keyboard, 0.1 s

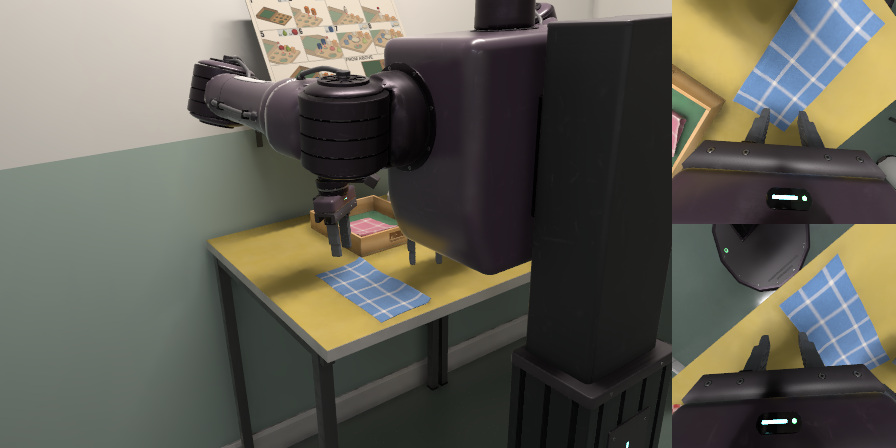R 152 461 1006, -1 100 -8, -100 -1 2, 41. L -15 462 1087, 7 100 -3, -42 1 -91, 40. Base. Camera 539, -2 35 94, 100 6 0

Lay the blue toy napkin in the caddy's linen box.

R> a2 w3 e3 z2 L> a4 s6 q3
